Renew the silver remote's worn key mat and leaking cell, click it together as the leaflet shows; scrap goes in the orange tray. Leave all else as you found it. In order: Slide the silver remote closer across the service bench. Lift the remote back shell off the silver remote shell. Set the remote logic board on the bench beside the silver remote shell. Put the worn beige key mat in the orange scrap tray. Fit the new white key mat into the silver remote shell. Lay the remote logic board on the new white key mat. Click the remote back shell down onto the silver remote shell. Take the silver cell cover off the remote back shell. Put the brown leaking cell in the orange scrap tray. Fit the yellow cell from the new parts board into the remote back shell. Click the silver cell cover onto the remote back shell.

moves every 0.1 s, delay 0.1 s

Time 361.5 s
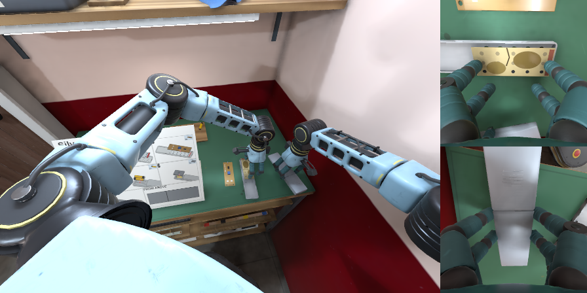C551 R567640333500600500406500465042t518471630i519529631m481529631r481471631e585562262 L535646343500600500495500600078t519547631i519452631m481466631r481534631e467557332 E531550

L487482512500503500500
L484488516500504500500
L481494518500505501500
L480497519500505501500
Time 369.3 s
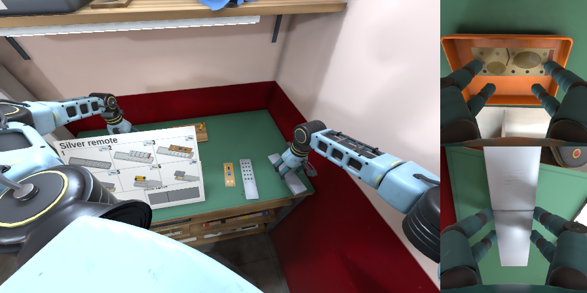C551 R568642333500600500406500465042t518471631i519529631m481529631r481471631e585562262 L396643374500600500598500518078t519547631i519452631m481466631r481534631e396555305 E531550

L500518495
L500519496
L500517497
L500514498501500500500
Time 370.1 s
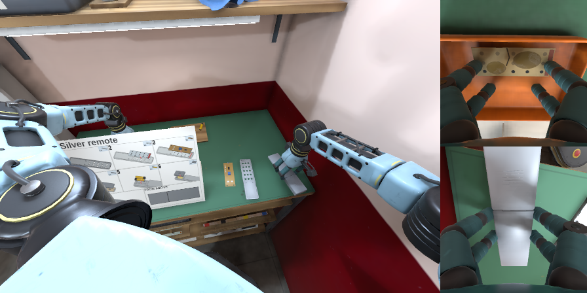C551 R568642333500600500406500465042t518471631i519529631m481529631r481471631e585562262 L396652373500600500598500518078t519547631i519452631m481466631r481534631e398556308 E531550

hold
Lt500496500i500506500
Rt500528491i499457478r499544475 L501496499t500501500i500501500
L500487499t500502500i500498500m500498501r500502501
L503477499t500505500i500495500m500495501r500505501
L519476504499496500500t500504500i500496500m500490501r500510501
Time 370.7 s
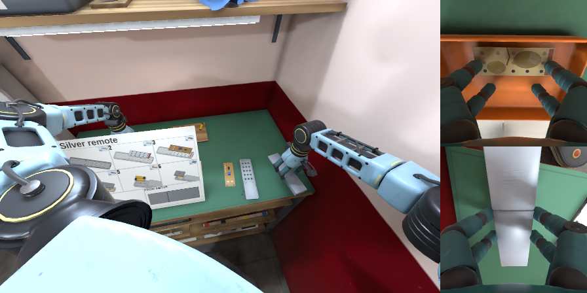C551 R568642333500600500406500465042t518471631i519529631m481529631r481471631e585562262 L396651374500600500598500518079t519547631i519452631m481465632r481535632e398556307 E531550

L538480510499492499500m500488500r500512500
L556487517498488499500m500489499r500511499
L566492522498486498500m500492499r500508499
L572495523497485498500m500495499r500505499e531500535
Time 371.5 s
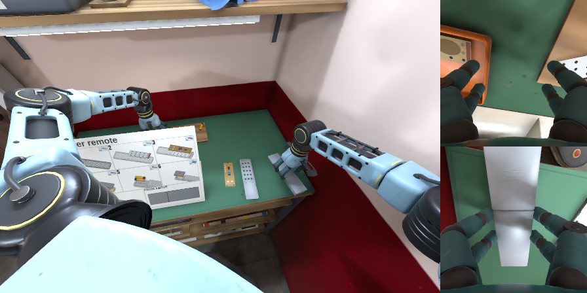C551 R567641333500600500406500466042t518471631i519529631m481529631r481471631e585562262 L428643384503600496591499541086t519551631i519448631m481450631r481550631e409555319 E531550

L568496520498486499500
L557497516498488499500
L544497512499491499500
L527498507500494499500
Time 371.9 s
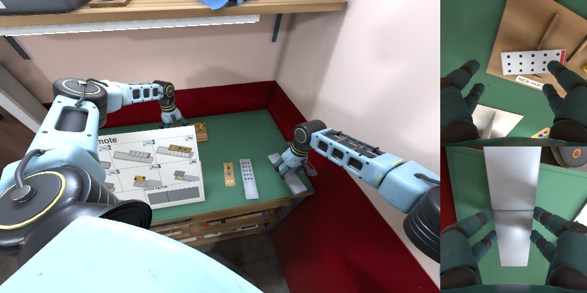C551 R567641333500600500406500466042t518471631i519529631m481529631r481471631e585562262 L450642391504600493584500555087t519551631i519448631m481449631r481551631e424556328 E531550

L514498502
hold
hold
hold
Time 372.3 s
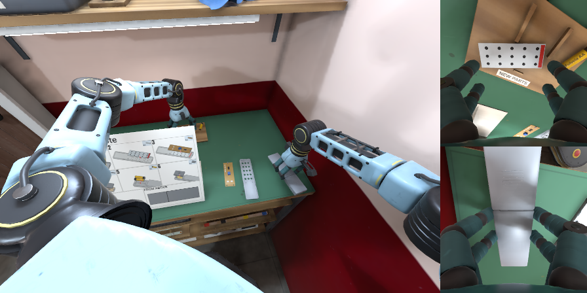C551 R567641333500600500406500465042t518471631i519529631m481529631r481471631e585562262 L457642393505600493581500559087t519551631i519448631m481449631r481551631e429557330 E531550

L499506497498500499500
L498512495497500497500
L498517495497501497500
L499516496498501498500
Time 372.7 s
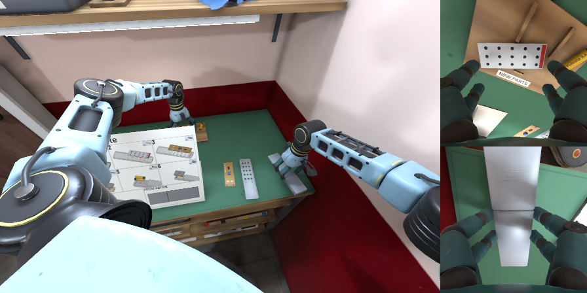C551 R567641333500600500406500465042t518471631i519529631m481529631r481471631e585562262 L457643392506599491580500559087t519551631i519448631m481449631r481551631e430558330 E531550

L500514497
L500510497
L501506498
hold
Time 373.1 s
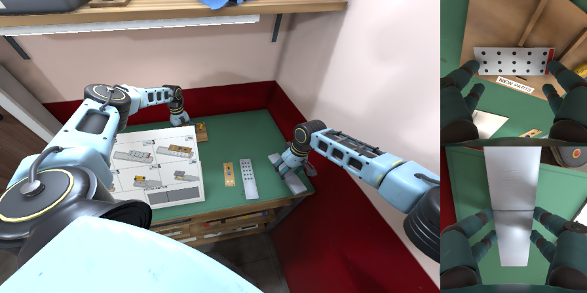C551 R567641333500600500406500465042t518471631i519529631m481529631r481471631e585562262 L456649392508599489581500559087t519551631i519448631m481449631r481551631e432561330 E531550

hold
Li500501500
hold
hold
L500500498t500495500i500506501m500504500r500496500
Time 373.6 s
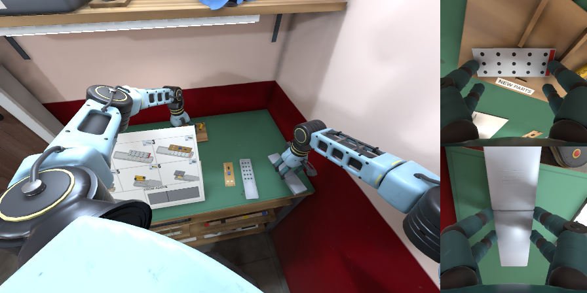C551 R567641333500600500406500465042t518471631i519529631m481529631r481471631e585562262 L457649392508599490581500559087t519551631i519448631m481449631r481551631e433562331 E531550

hold
Lt500495501m500504500
Lt500495501m500504500r500496500
Lt500495500i500506500
Lt500499500i500502501m500501500r500500499
Lt500495500i500508501m500506500r500495500
Lt500492500i500514501m500511500r500489500
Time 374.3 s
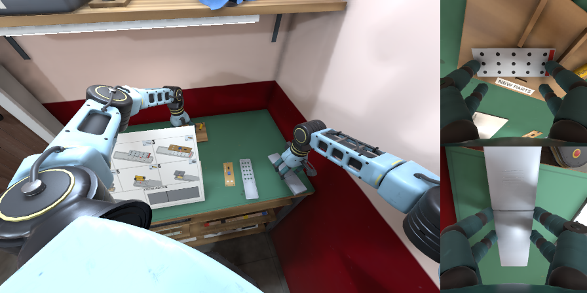C551 R567641333500600500406500465042t518471631i519529631m481529631r481471631e585562262 L457649392508599490581500559083t519548631i519449631m481454631r481546631e433562331 E531550

L500498498
L500493498t500491501i500514501m500508500r500491500
L500487497t500491500i500513500
L502481497500499500500m500503500
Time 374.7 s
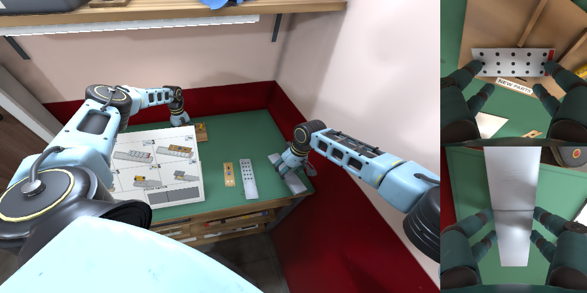C551 R567641333500600500406500465042t518471631i519529631m481529631r481471631e585562262 L456648392508599490581500559078t519547631i519452631m481465631r481535631e432562330 E531550

L507481496500497500500
L515485494500495501500
L522491493500494501500
L526495492500493501500
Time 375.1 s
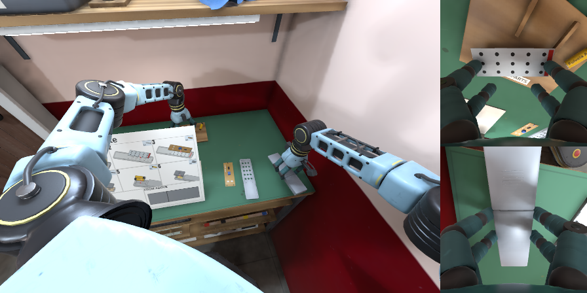C551 R567641333500600500406500466042t518471631i519529631m481529631r481471631e585562262 L459643391508599490579500561078t519546631i519451631m481467631r481534631e430558330 E531550

L527497491500492501500
L527498491500491501500
L527498490500491501500
L526499489500491502500
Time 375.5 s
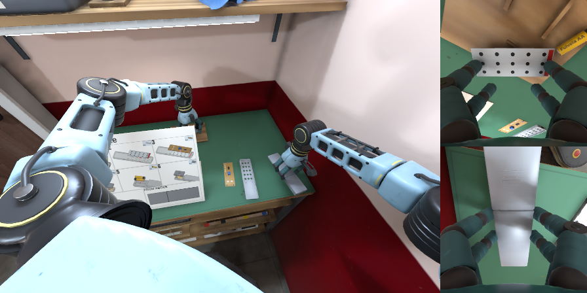C551 R567641333500600500406500465042t518471631i519529631m481529631r481471631e585562262 L468643389507599491573501568078t519546631i519451631m481467631r481534631e431557331 E531550

L527499489500492502500e512495503
L527499488501492501500
L526498488501491501500
L526499487501491501500
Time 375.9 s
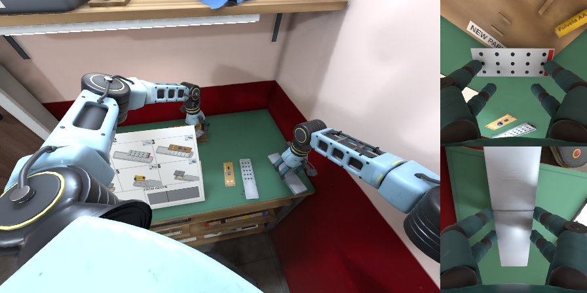C551 R567641333500600500406500465042t518471631i519529631m481529631r481471631e585562262 L476642386506599492566502575078t519546631i519451631m481467631r481534631e434555331 E531550

L526499486500491501500
L525499486500491501500
L525499486500491501500
L525499485500492501500
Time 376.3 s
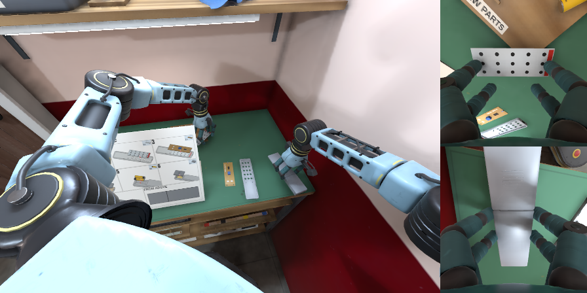C551 R567641333500600500406500466042t518471631i519529631m481529631r481471631e585562262 L484642382506600493558503581078t519546631i519451631m481467631r481534631e436554332 E531550

L525499485500492501500
L524499484500491501500
L524499484501491501500
L524499483501491501500
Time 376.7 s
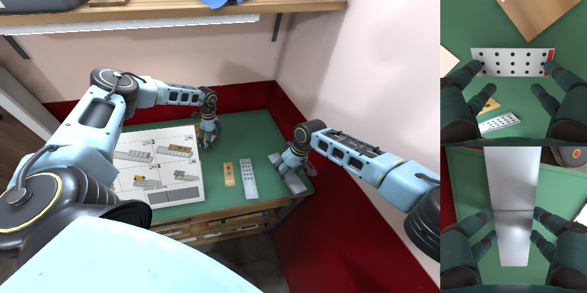C551 R567641333500600500406500465042t518471631i519529631m481529631r481471631e585562262 L492642377505600493550503587078t519546631i519451631m481467631r481534631e439553333 E531550

L524498483501491501500
L524498483500491501500
L523499483500491501500
L523499482500492501500
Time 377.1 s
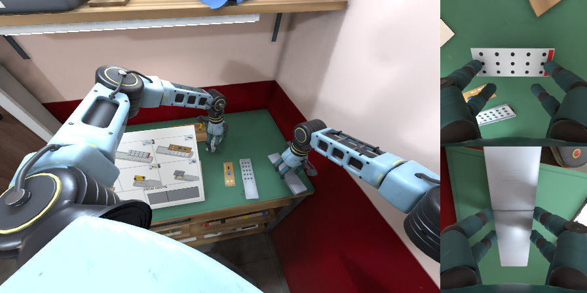C551 R567641333500600500406500465042t518471631i519529631m481529631r481471631e585562262 L500642372504600495541503591078t519546631i519451631m481467631r481534631e442552333 E531550

L523499482501492501500
L523499481501492501500
L522499481501491501500e517496502
L522499481501491501500
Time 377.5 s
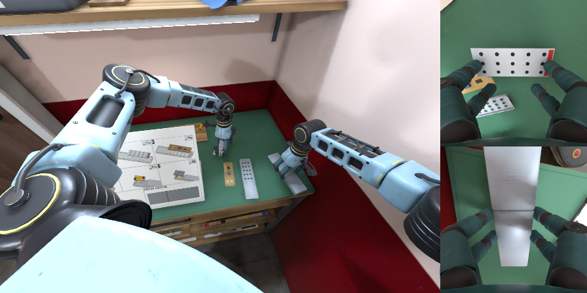C551 R567641333500600500406500465042t518471631i519529631m481529631r481471631e585562262 L507642367503600496532503595078t519546631i519451631m481467631r481534631e446552334 E531550

L522499481501491501500
L522499481501492501500
L522499481500492501500
L522499481500492501500
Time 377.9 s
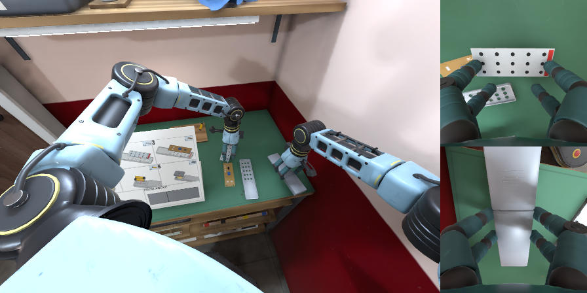C551 R567642333500600500406500465042t518471631i519529631m481529631r481471631e585562262 L514643361502600497523502597078t519546631i519451631m481467631r481534631e451551334 E531550

L522499481501492501500
L522499481501492501500
L522499480501492501500
L522499480501492500500
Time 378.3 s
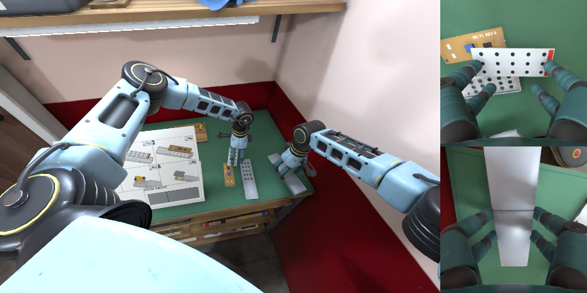C551 R567642333500600500406500465042t518471631i519529631m481529631r481471631e585562262 L521643356501600498513502599078t519546631i519451631m481467631r481534631e456551334 E531550

L522499480501492500500
L521499481501492500500
L521499481501492501500
L521500480501492501500
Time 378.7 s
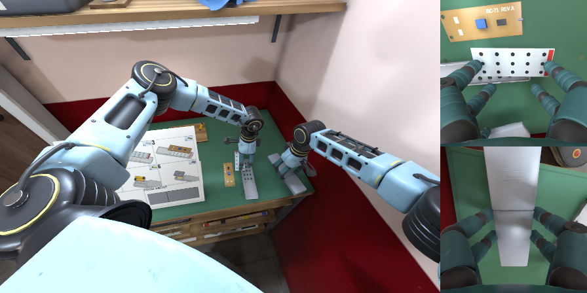C551 R567642333500600500406500465042t518471631i519529631m481529631r481471631e584562262 L528643350501600499504501600078t519546631i519451631m481467631r481534631e462550333 E531550

L520503482501492501500
L517507484500493500500
L512508488
L507506492
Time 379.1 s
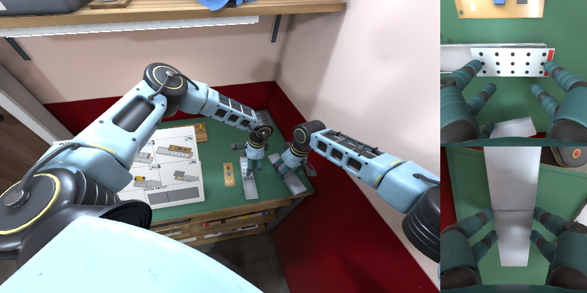C551 R567642333500600500406500465042t518471631i519529631m481529631r481471631e584562262 L534645344500600500496500600078t519546631i519451631m481467631r481534631e468551332 E531550

hold
hold
hold
L499507499
L499514500
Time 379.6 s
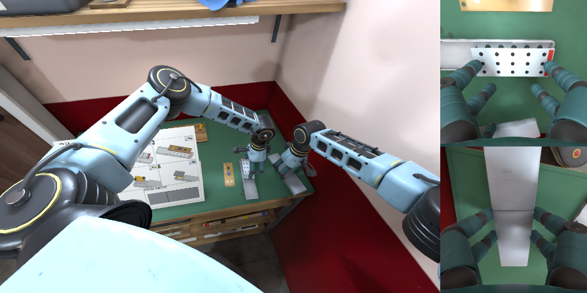C551 R567642333500600500406500465042t518471631i519529631m481529631r481471631e584562262 L535646343500600500495500600078t519546631i519451631m481467631r481534631e470552332 E531550

L499517500
L499516500
L499512500
L499509499
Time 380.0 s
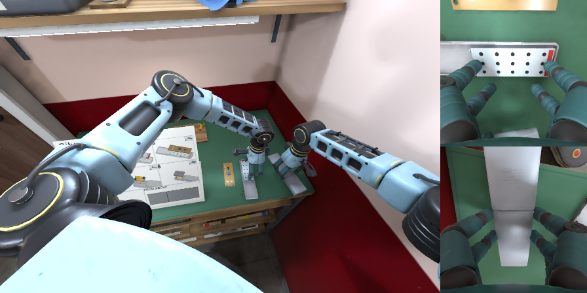C551 R567642333500600500406500466042t518471631i519529631m481529631r481471631e584562262 L535651344500600499495501600078t519546631i519451631m481467631r481534631e471555331 E531550

Le504502499
Re497500503
hold
hold
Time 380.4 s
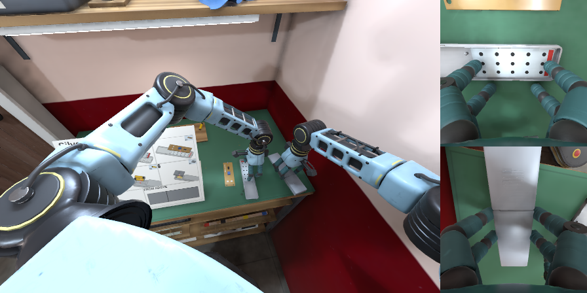C551 R567641333500600500406500466042t518471631i519529631m481529631r481471631e585562262 L535652344500600500495500600079t519546631i519451631m481467631r481534631e472555331 E531550

hold
hold
Lt500496500i500507500
L500498499t501500500i500499500
L500492499t500502500i500498500m500498501r500502501
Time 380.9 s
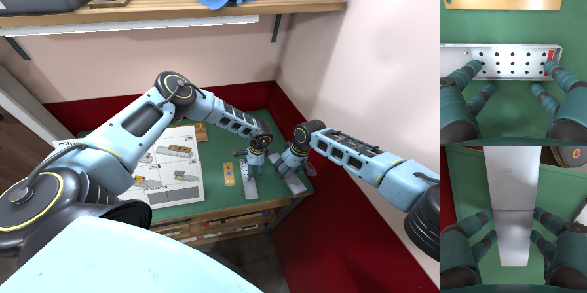C551 R567641333500600500406500465042t518471631i519529631m481529631r481471631e584562263 L535652344500600500495500600079t519546631i519451631m481467631r481534631e472555331 E531550

L500484499t500505500i500495500m500495501r500505501
L500479499i500496500m500491501r500509501
L500479498i500499500m500489500r500511500
L499485498i500502500m500489499r500511499
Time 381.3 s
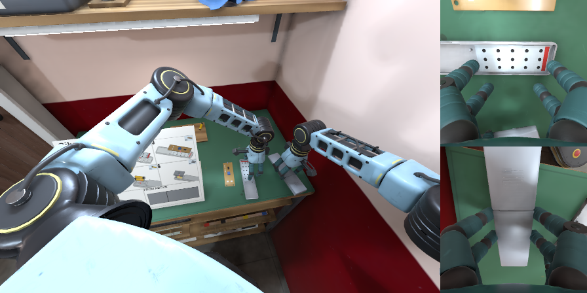C551 R567641333500600500406500465042t518471631i519529631m481529631r481471631e584562262 L535648344500600500495500600087t519551631i519448631m481461632r481539632e471553331 E531550

Li500502500m500491499r500508499
L499496499500500500500r500506499
L500498499m500496499
Lt500500501
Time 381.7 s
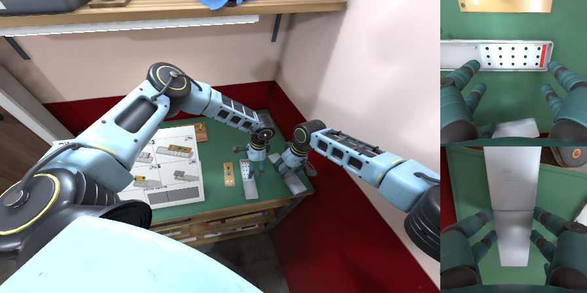C551 R567641333500600500406500466042t518471631i519529631m481529631r481471631e584562262 L535645344500600500495500600086t519551631i519449631m481451632r481549631e470551332 E531550

hold
L497498498500505500500t500490495i500510493m500509493r500490492
L493496498500513500500t500489492i500512490m500512489r500488489
L486495496500526500500t500486487i500516485m500516485r500483484
L478496495501539500500t500485484i500516485m500516485r500485485
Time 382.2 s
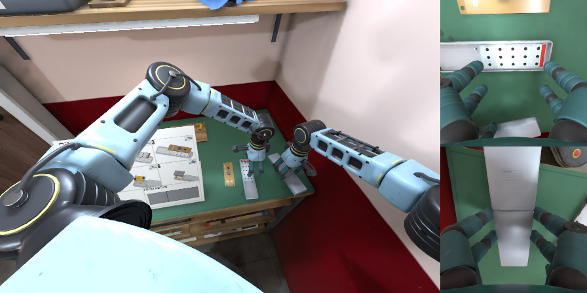C551 R567641333500600500406500465042t518471631i519529631m481529631r481471631e584562262 L534645343500600500500500600070t519543627i519457627m481457626r481542626e469550332 E531550

L472498494501550500500t500487487i500513488m500513488r500488488
L468499493500557500500t500490491i500510491m500510492r500491492
L467499492500561501500t500491496i500509495m500508495r500492496
L466499492500562501500t500490498i500509498m500509498r500490498
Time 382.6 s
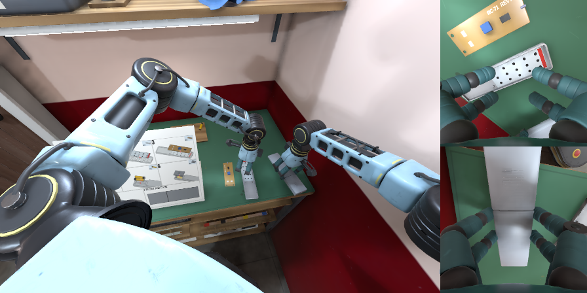C551 R567641333500600500406500465042t518471631i519529631m481529631r481471631e585562262 L527644342501600500547499588037t519527611i519473612m481474611r481526611e461549333 E531550

L467501492500562501500t500490499i500510499m500509499r500490499e469502501
L467503492500560501500t500495500i500505500m500505500r500495500e469505500
L472509493500551501500t500499500i500501500m500501500r500499500
L480517495500536500500t500497498i500505497m500505497r500496497
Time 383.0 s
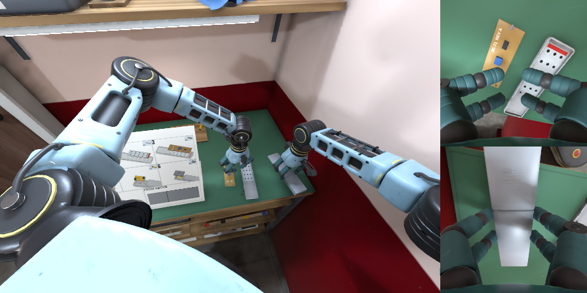C551 R567641333500600500406500465042t518471631i519529631m481529631r481471631e585562262 L516644340500600500592500538016t519516609i519483609m481483609r481517609e451549334 E531550

L489519496500522500500t500499500i500501500m500501500r500499500
Lt500497499i500504498m500504498r500496498
Lt500496497i500507496m500507496r500493496
Lt500500501i500500501m500500501r500500501
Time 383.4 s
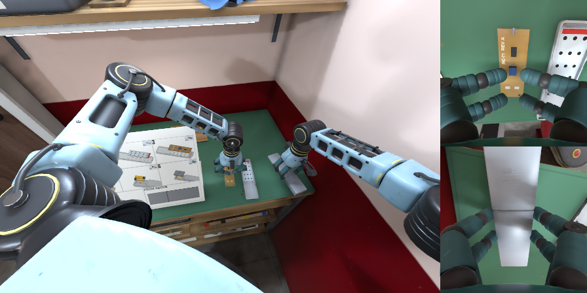C551 R567641333500600500406500466042t518471631i519529631m481529631r481471631e585562262 L511650339500600500600500506013t519514609i519485608m481485608r481515608e447552334 E531550

hold
Lt500503502
L500501498
L500506492e502507500
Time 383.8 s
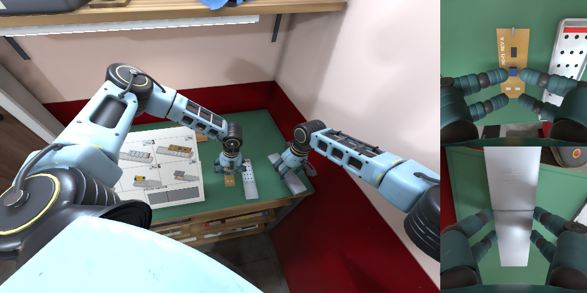C551 R567641333500600500406500465042t518471631i519529631m481529631r481471631e585562262 L511650339500600500600500505011t519514609i519486609m481486609r481514608e447552334 E531550

L500511486e501513500
L500515485e502516499
L500516489
L500514493
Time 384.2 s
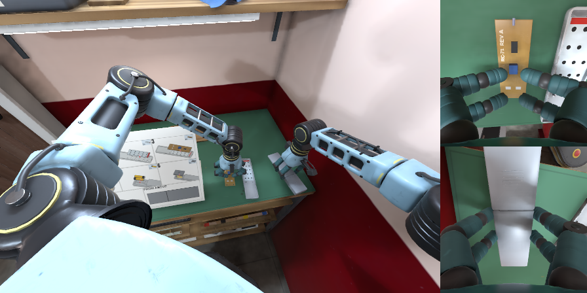C551 R567640333500600500406500465042t518471631i519529631m481529631r481471631e585561262 L511652336500600500600500505013t519515609i519486609m481485609r481514609e447554334 E531550

L500512496
L500507497
hold
L500501499
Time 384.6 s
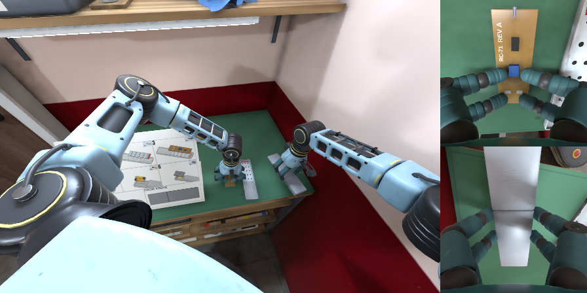C551 R567642333500600500406500465042t518471631i519529631m481529631r481471631e584562263 L511658335500600500600500505013t519515609i519486609m481485609r481514609e448558334 E531550

hold
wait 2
Lt500495500i500505500m500505500r500495500
hold
Lt500495500i500505500m500505500r500495500
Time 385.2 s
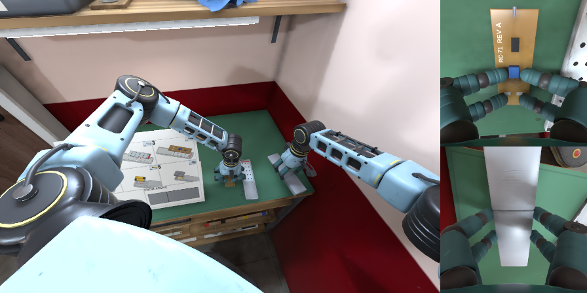C551 R567642333500600500406500465042t518471631i519529631m481529631r481471631e584562263 L511658335500600500600500505011t519514609i519486609m481486609r481514609e448558334 E531550

Lt500501500i500500499m500505500r500495500
Li500500499m500505500r500495500
Lm500505500r500495500
Lt500497499i500503499m500501499r500499499
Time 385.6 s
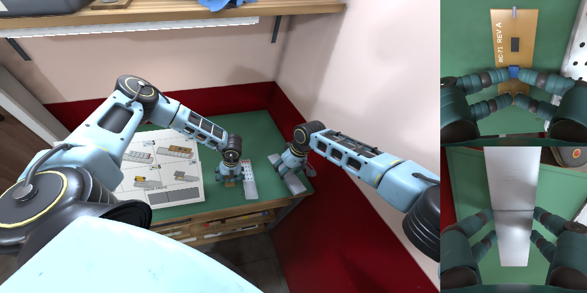C551 R567642333500600500406500465042t518471631i519529631m481529631r481471631e584562263 L511658335500600500600500505008t519512609i519488609m481492609r481507609e448558334 E531550

Lt500496498i500505497m500502497r500498497
L500497498t500496498
L500492498m500503497
L501485499i500503499
L503477501t500498499i500503498r500497498
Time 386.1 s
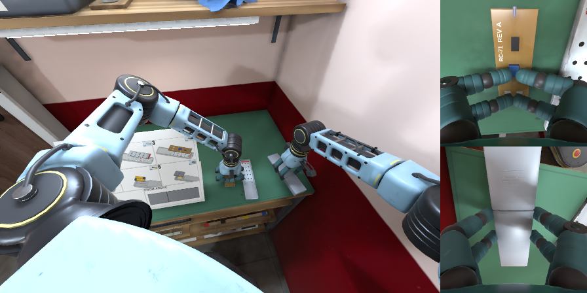C551 R567642333500600500406500465042t518471631i519529631m481529631r481471631e584562263 L511658335500600500600500505002t519510608i519491608m481493608r481506608e448558334 E531550

L512476506i500504498m500503498
L525481513
L534489517
L536497517t500497499
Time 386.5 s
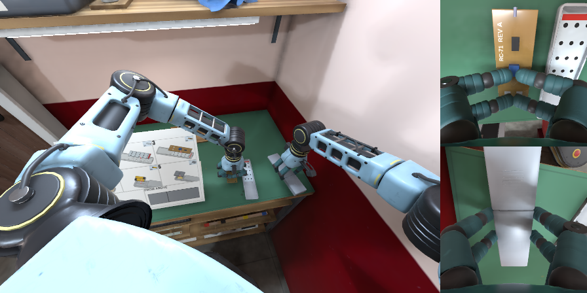C551 R567642333500600500406500465042t518471631i519529631m481529631r481471631e585562263 L514651337500600500600500505002t519510608i519491608m481494608r481506608e449555334 E531550

L528501513
L517502507
Ri499457479m499456475r499544476
hold
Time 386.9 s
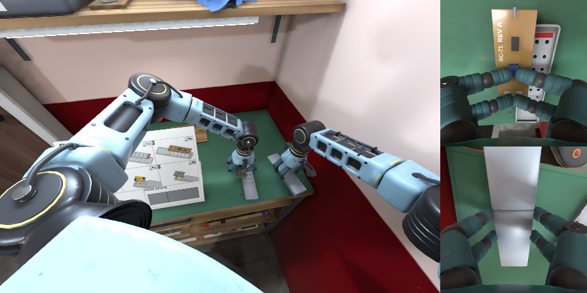C551 R567642333500600500406500466042t518471631i519529631m481529631r481471631e584562262 L523651341500600500600500505002t519509609i519491608m481494608r481506608e457557334 E531550

hold
hold
L508500494503499499500
L516502489505499499500
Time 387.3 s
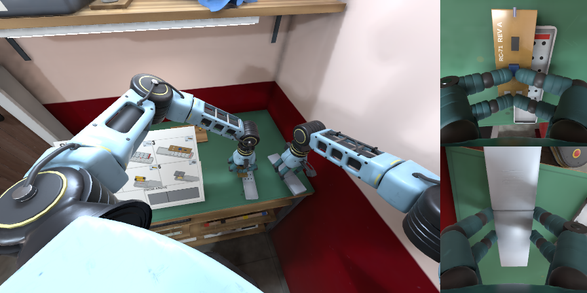C551 R567642333500600500406500465042t518471631i519529631m481529631r481471631e584562262 L524651342500600500600500505002t519509609i519491608m481494608r481506608e458557334 E531550

L519505486507499498500
L518509486506500498500
L511511490
L506510494502500499500
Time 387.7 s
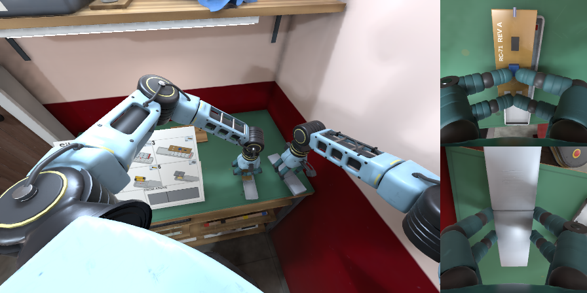C551 R567642333500600500406500465042t518471631i519529631m481529631r481471631e584562263 L529653339502600506600498506002t519509609i519491608m481494608r481506608e462558333 E531550

L502507498
hold
L501501499
L501501499
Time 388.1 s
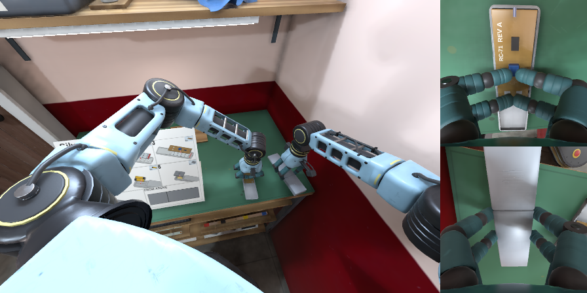C551 R567642333500600500406500465042t518471631i519529631m481529631r481471631e584562262 L531655337502600508600497506002t519509609i519491608m481494608r481506608e464560332 E531550

L501501498
L500501498
L499501498
hold
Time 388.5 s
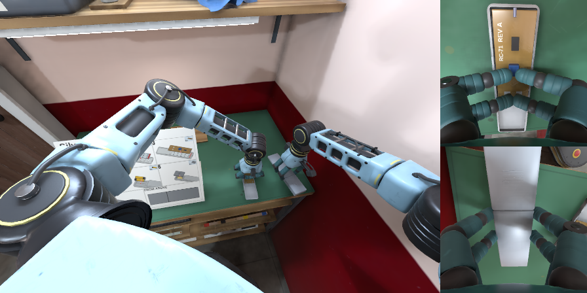C551 R567642333500600500406500465042t518471631i519529631m481529631r481471631e584562263 L531656337503600508600497506002t519509609i519491608m481494608r481506608e465560332 E531550

L499501499498500500500
L500501500496500500500
L500501500496500500500
hold
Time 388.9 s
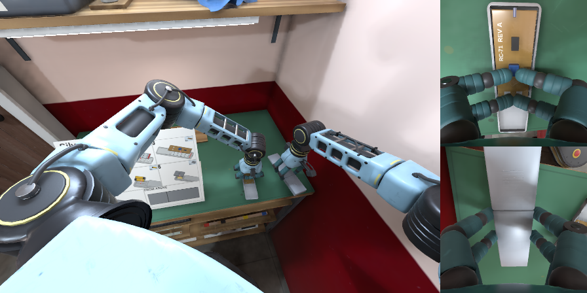C551 R567642333500600500406500465042t518471631i519529631m481529631r481471631e584562263 L531656337502600506600497506002t519509609i519491608m481494608r481506608e464561332 E531550

hold
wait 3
Li500503498
L499497499t500499499i500501499m500501499r500499499
L499488501t500501500i500499500m500499500r500501500
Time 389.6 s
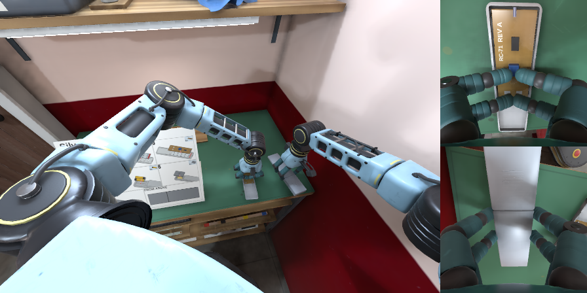C551 R567642333500600500406500465042t518471631i519529631m481529631r481471631e584562263 L531657337502600504600497506002t519509609i519491608m481494608r481506608e464561332 E531550

L499478506499500500500t500504500i500497500m500497500r500503500
L499474519t500506500i500495500m500495500r500505500
L498476533498500501500t500504500m500494500r500506500
L497479543498500502500m500495501r500506501
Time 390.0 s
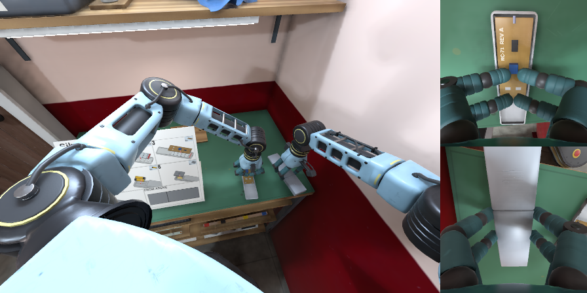C551 R567642333500600500406500465042t518471631i519529631m481529631r481471631e584562263 L530652340503600503600497506008t519513609i519488608m481491608r481509608e462559333 E531550

L497482546
L497483543499500502500i500499501m500498501
L497486536499501501500
L498490524
